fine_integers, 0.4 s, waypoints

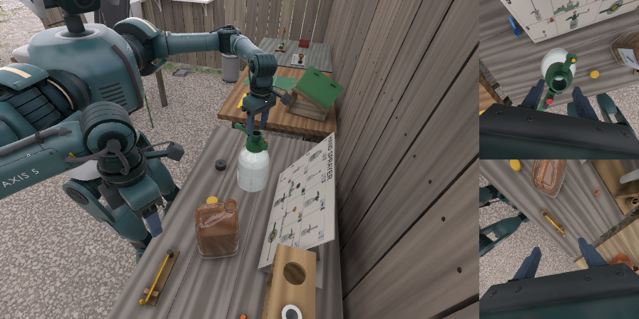R 359 -333 339, 0 1 -100, 86 -50 -1, 73. L 497 118 276, -1 -2 -100, -52 -85 2, 54. Base. Camera 594 -553 746, -16 72 -68, 97 25 3
35854,-33283,33856,-27174,-15627,-8,7276,49697,11781,27587,30061,-8473,-57,5443,0,0,0

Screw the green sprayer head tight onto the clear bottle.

35879,-33283,33865,-27173,-15624,-4,7276,49712,11798,27600,30758,5530,-209,5442,-20,14,-5
